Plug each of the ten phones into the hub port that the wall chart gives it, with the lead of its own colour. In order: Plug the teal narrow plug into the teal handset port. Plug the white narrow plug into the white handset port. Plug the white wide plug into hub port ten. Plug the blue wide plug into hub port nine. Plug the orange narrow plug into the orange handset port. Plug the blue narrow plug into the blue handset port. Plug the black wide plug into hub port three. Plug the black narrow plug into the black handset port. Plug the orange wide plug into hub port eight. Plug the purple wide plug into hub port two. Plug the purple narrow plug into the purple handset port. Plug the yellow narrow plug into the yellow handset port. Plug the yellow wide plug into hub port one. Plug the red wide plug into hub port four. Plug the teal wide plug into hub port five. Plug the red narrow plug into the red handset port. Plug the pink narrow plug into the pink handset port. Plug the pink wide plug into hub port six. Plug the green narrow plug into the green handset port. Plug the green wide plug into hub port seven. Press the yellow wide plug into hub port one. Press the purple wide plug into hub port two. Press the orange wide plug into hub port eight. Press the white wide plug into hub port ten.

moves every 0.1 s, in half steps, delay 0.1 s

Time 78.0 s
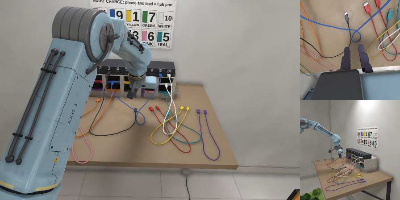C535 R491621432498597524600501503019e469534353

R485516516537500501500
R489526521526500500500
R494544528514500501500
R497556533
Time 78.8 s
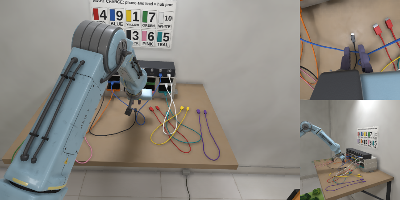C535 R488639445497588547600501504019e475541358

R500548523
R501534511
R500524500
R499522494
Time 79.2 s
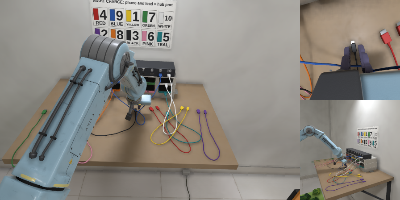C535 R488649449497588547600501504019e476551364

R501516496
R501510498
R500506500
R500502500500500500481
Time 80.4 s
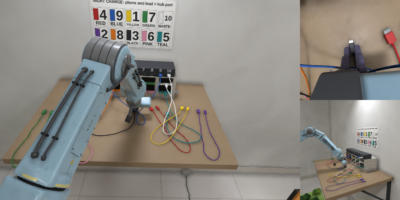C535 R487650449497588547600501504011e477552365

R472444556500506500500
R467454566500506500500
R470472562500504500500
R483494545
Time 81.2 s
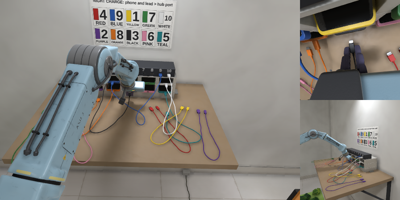C535 R480641467499588547600502500011e464559372

hold
hold
R501500511
R504502521498500499500
R503502520
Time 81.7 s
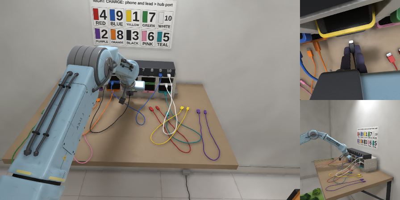C535 R481641468499588547600502500011e465560373

R499500514
R500498513
R501500516
R501500516
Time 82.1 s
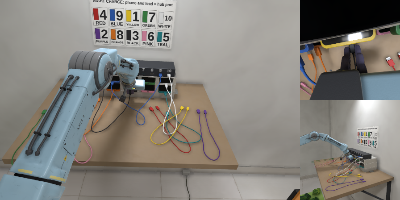C535 R481641471499589546600501500011e464564375

R501500518
R501500516
hold
hold
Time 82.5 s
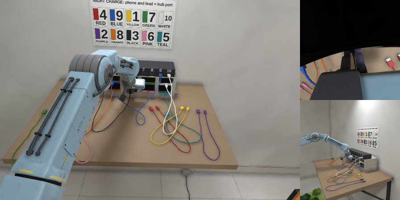C535 R481641472499589545600501499011e464566376

R501500506
R502500501503500500510
R500498500503500500508
hold
hold
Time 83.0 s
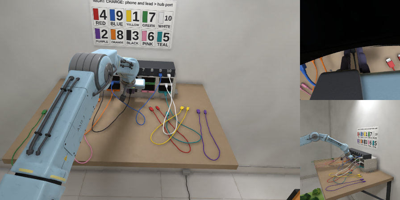C535 R481641472499589546600501499019e464565375

R501498498
R499488492
R498470483499500502504
R497440480497500500500
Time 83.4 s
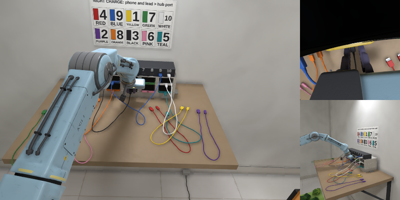C535 R481641472499589546600501500019e464564375

R498414483496500499500
R494402488492502501500
R490404490490502500500
R467426477490500500500
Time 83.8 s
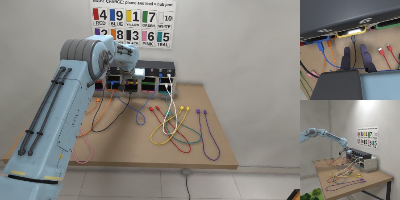C535 R480626468499590544600501499023e462554370

R439450461490500500500
R423474449486502499500
R416490443483502499500
R411500439480502500500
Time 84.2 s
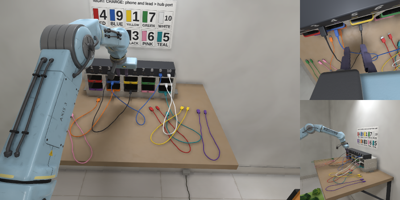C535 R469611460500593536600501498023e454544365

R414502439477502500500
R420504446477502500500
R433504456480502500500
R452504468486502499500
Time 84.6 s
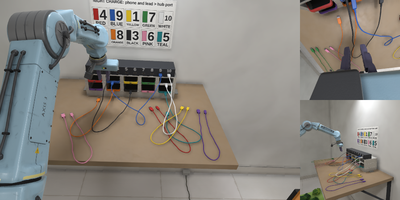C535 R450611448500598521600501496023e442537360

R470502480492500501500
R487502490
R495502496497500500500
hold
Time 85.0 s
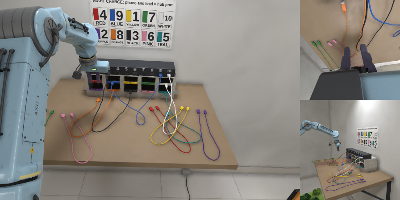C535 R443612443500599514600501495023e438536358

hold
hold
R491500498508506499508
R476500495518514499500
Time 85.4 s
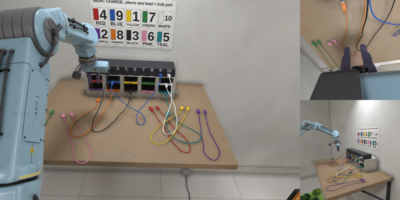C535 R443612443500599514600501495023e438536359

R459496488531524496500e449464455
R449498484538532494500e424464444
R443498482540534490500
R449500484539532489500
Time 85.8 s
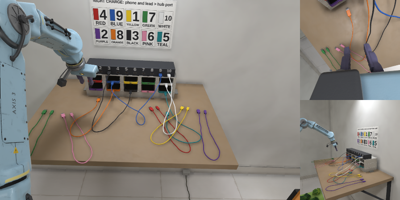C535 R433612440509593536597500475031e428530350

R454502487533528490500e411502459
R462506494527524491500e416516471
R480518507519518492500
R499538524509508495500
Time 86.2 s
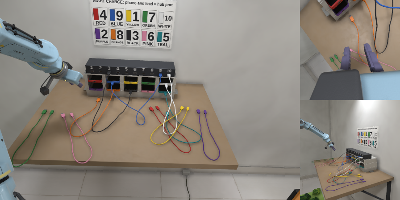C535 R425613438524581553590501457031e408530342

R515552539
R524560544
R521560544
R521560544
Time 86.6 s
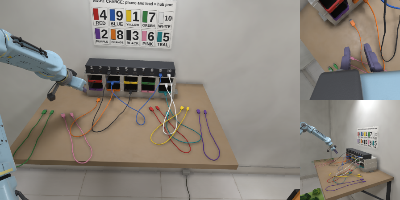C535 R427623445527580554589501455031e405539349

R523560545
R521560544
R523558543
R523558543
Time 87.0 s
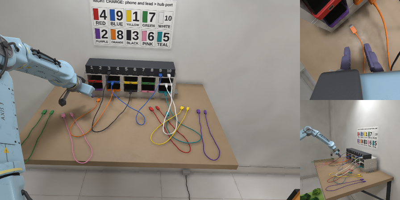C535 R433638456527580554589501455031e408550361

R521554544
R521542544
R518530536
R511524521
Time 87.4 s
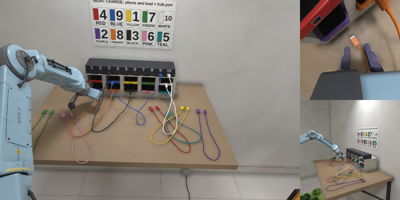C535 R438648466527580554589501455031e413562370

R504522511
R502514504
hold
R500502500
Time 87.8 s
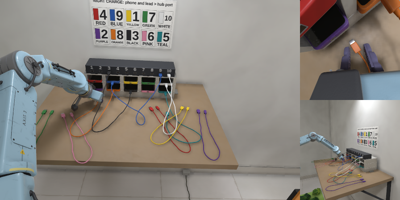C535 R439652468527580554589501455031e415567373

R500502500500500500469
hold
hold
hold
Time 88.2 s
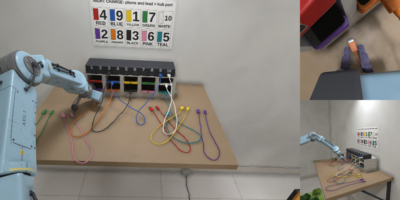C535 R439652468527580554589501455019e415567373

hold
hold
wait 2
R495490494
R492476484
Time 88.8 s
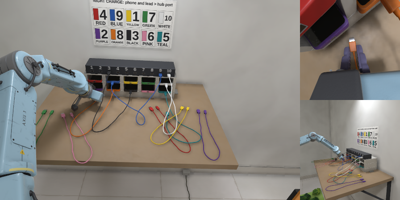C535 R439652468527580554589501455015e415567373

R487454467
R484440452
R484432439
R491430433500498500500
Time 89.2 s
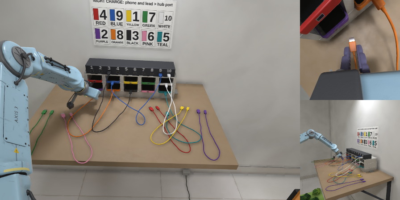C535 R436643461527580554589501455015e412557367

R509434426499492502500
R527440422497486500500
R537446422496484502500
R541448420496484502500
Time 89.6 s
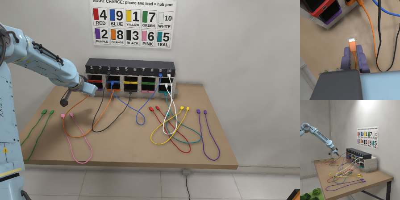C535 R437629445523580555592501460015e414538354

R552454426497482500500
R562460436497480500500
R570472455497482500500
R575482472497486500500
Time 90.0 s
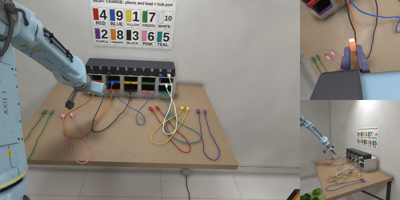C535 R448619429515581556596501473015e431522342

R572488482497488500500
R574488486499488502500e591488484
R574490489499488502500e588494484
R577490499500488500500e587502486
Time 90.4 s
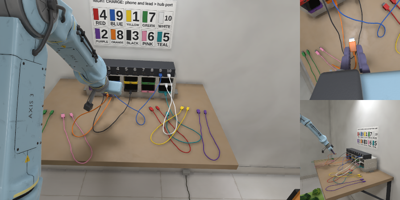C535 R462615425510582556598501482015e451517337

R584486512503488500500e586508490
R590484524502488501500e584516496
R590484537503490500500
R587484547504492501500
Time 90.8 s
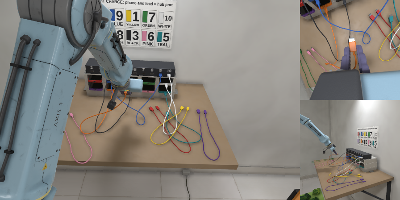C535 R482612426504582558600501492015e469519335

R585484553504492501500
R579490561506492499500
R560498576
R540506592503498500500
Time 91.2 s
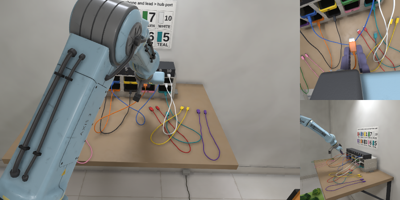C535 R499609436500580560600502498015e484527338

R517514599
R504520596
R496524588
R495524569
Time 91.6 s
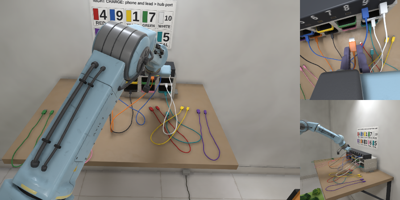C535 R506611458499579561600502500015e487542353

R497522543
R497516520
hold
hold
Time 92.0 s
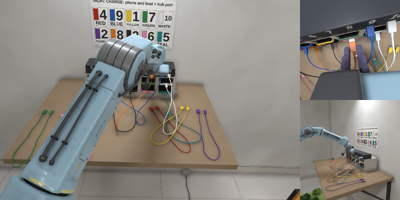C535 R506616468499579561600502499015e485553361

hold
hold
hold
R503500510
R504500518
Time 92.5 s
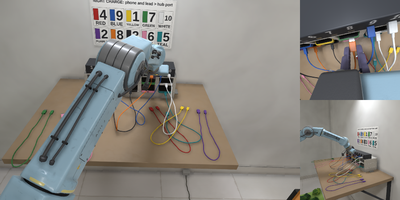C535 R506616468499579561600502499015e485553362

R503502520498498499500
R501500516
R499500517500500500500
R500500520
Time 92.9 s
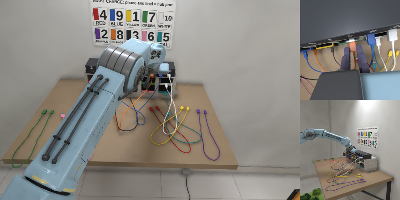C535 R507616472499580561600501500015e485557365

R500500523
R500500526
R500500520
hold
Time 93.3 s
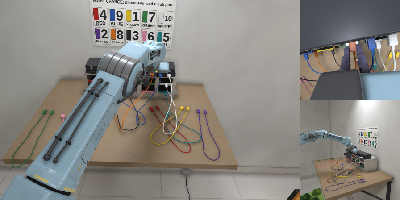C535 R507616474499581559600502500015e484562367

hold
R501500508
R502500501506500499510
R500498500503500500508
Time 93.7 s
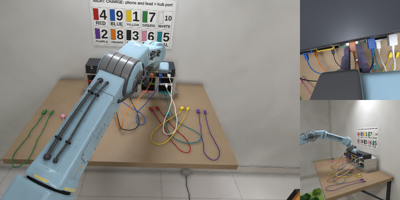C535 R507616474499580560600502500015e484562367

hold
hold
R501498498
R499488492
R499476482500500500496
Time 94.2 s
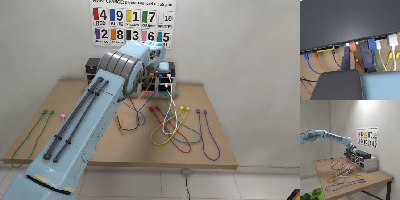C535 R507616474499580560600502500023e484561367

R512470469
R533472457497502500500
R561484451493506500500
R576496447490508500500
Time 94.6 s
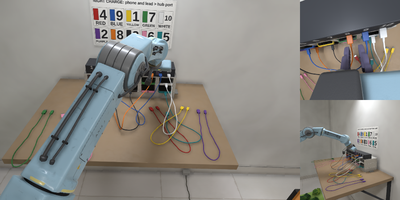C535 R510610468499580560600502499019e486553361

R586504447489508501500
R591504447489508501500
R590506448490508500500
R587508449490506500500
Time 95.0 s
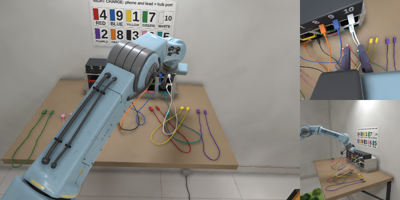C535 R528610456502584554600502493019e493551356

R587512446489506501500
R586518447489508501500
R581530451490508500500
R579540450490506500500
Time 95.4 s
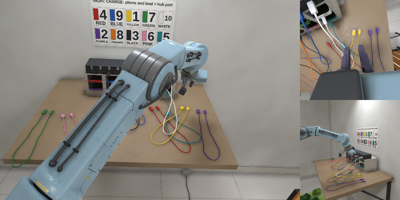C535 R546613445504588547599502487019e502555352

R578550451492506501500
R574552456492506501500
R565548462492506501500
R554540466494506501500
